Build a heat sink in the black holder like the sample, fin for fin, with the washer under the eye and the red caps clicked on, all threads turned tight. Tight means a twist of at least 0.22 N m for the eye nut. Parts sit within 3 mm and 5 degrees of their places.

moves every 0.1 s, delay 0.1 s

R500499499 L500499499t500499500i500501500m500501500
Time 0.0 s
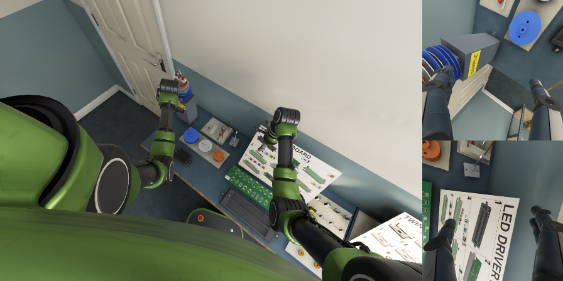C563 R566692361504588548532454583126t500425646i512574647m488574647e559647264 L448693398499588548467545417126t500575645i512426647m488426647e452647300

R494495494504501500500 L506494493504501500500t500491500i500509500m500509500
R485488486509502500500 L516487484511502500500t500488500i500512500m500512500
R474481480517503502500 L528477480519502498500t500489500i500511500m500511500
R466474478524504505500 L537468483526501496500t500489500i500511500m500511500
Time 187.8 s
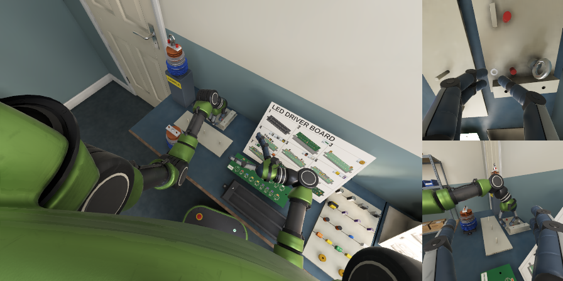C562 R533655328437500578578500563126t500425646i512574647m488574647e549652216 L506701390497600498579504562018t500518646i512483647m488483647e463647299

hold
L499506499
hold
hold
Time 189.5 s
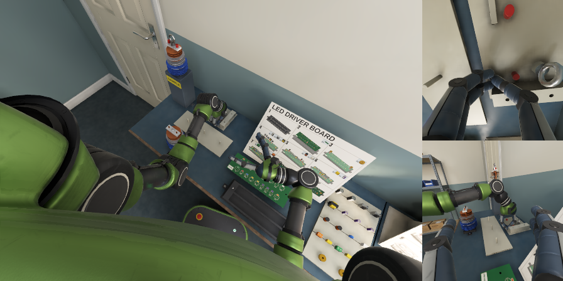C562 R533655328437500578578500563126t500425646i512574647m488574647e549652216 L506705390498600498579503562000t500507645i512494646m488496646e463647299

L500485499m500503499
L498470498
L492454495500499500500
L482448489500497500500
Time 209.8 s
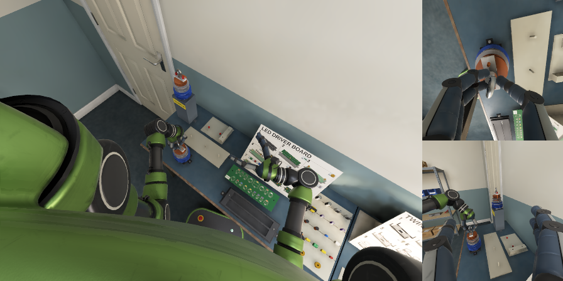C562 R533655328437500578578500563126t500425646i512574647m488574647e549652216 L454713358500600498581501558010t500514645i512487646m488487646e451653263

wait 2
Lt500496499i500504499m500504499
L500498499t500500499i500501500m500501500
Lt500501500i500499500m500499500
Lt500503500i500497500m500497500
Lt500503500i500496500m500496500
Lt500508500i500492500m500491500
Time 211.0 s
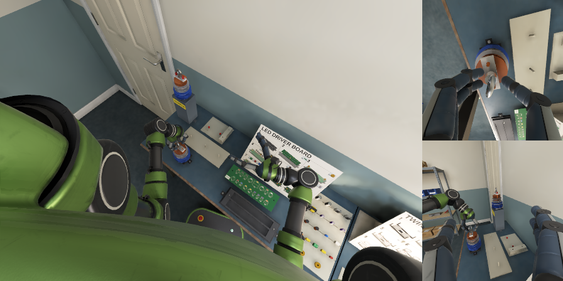C562 R533655328437500578578500563126t500425646i512574647m488574647e549652216 L454712358500600498582502557033t500525645i512476646m488475646e451653264

L500490499
L500480498
L500470497501500500500
L500465495
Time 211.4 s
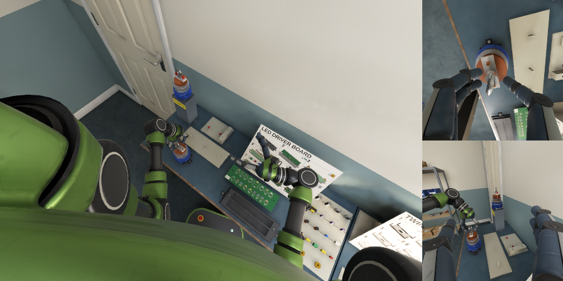C562 R533655328437500578578500563126t500425646i512574647m488574647e549652216 L454710358500600498582501557036t500527645i512475646m488474646e451653264

L500464494502500500500
L500468494
L500477495
hold
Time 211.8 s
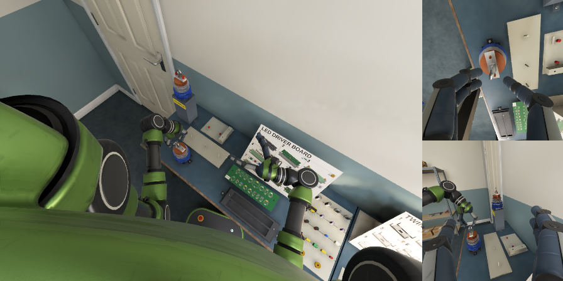C562 R533655328437500578578500563126t500425646i512574647m488574647e549652216 L454700357500600500582501557036t500527645i512475646m488474646e451653262

hold
hold
hold
L500501499499500503500t500497500i500503500m500503500
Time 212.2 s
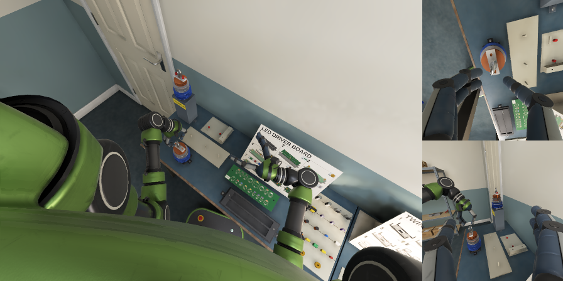C562 R533655328437500578578500563126t500425646i512574647m488574647e549652216 L454697357500600500582500557036t500527645i512475646m488474646e451653262

L501503499497500506500t500489500i500510500m500511500
L501505499495500507500t500495499i500504499m500504499
L501504499495500507500t500499500i500501500m500501500
L501503499496503506500t500496501i500504501m500504501
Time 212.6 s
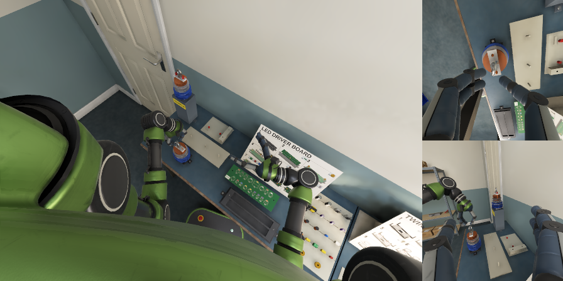C562 R533655328437500578578500563126t500425646i512574647m488574647e549652216 L454698357494600496582507557023t500520645i512481646m488480646e451653263

L501501499497505504500t500497501i500503501m500503501
L500500498498508503500t500496500i500504500m500505500
L500500498499509502500t500493498i500506498m500506498
L500499498499510502500t500486494i500512496m500511496
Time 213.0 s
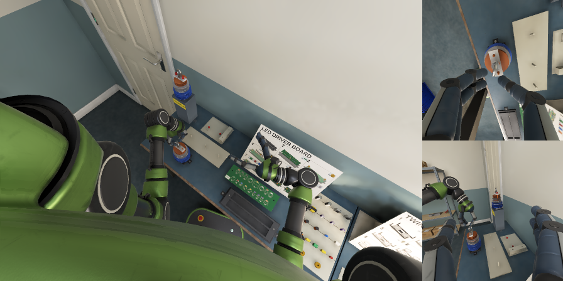C562 R533655328437500578578500563126t500425646i512574647m488574647e549652216 L454699356489599494585512552017t500517645i512483647m488483647e451653265

L500499499499511502500t500497499i500503499m500503499
L500499499499511503500t500505502i500497501m500497501
L500500499499511503500m500495502
L500500499499511503500
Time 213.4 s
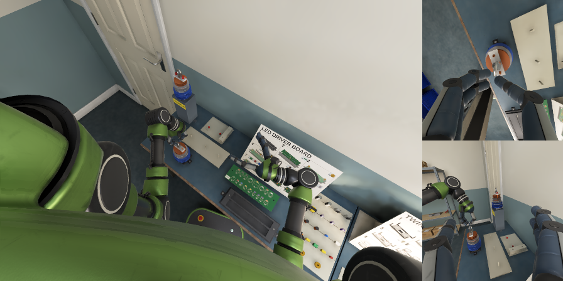C562 R533655328437500578578500563126t500425646i512574647m488574647e549652216 L454699356486599494589515542009t500513644i512487645m488487645e451653267

L499499499499510502500
L499499498499510502500i500499501
L499501498499509502500
L500507498
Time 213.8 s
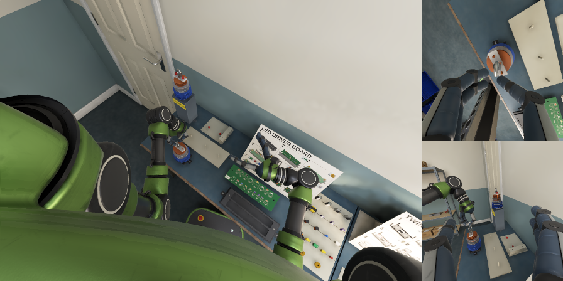C562 R533655328437500578578500563126t500425646i512574647m488574647e549652216 L454699356483598495593518532014t500516645i512485646m488485646e451653268

L500515499500504501500
L500522499500502500500
L500525499500502499500
L500520499500507501500
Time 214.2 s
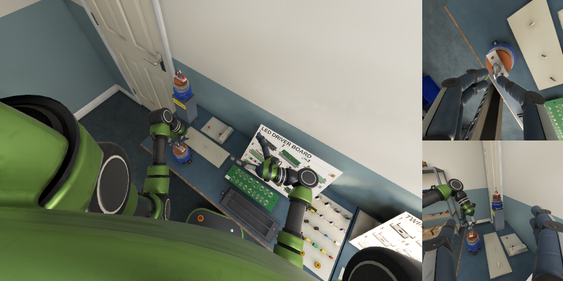C562 R533655328437500578578500563126t500425646i512574647m488574647e549652216 L454703356482598495594519527014t500516645i512484647m488485646e451653268

L500513499500515503500
L500506498500530508500
L500502497500545512500
L499501496502558515500
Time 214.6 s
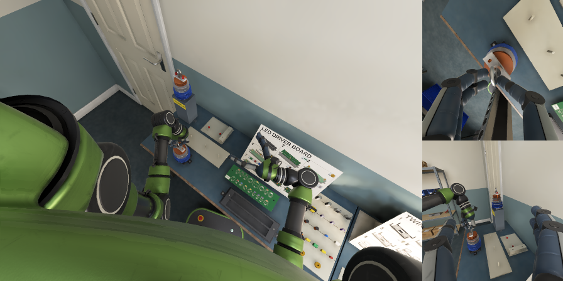C562 R533655328437500578578500563126t500425646i512574647m488574647e549652216 L454708356477597498597523510014t500516645i512484647m488485646e451653269

L498500496504565516500
L498500495506568515500t500499500
L497500495508569513500i500501499
L496499496508570510500
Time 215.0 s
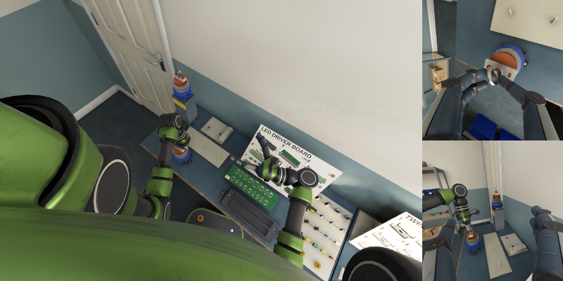C562 R533655328437500578578500563126t500425646i512574647m488574647e549652216 L453708356468592522577539450016t500517646i512484647m488485646e450653267

L495499497508571507500t500498500i500502499
L494499499506571504500
L494499500504570502500i500503499
L495500502501569501500
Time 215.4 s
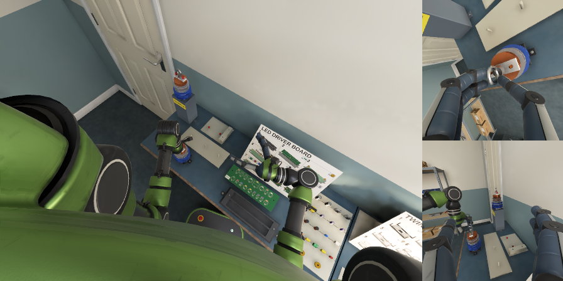C562 R533655328437500578578500563126t500425646i512574647m488574647e549652216 L452707356488587548522549416016t500517646i512483647m488485646e450653259

L496500503499565501500t500498499
L497500503497554501500i500504499
L498500502497540502500t500498499
L499499500498524502500i500504499
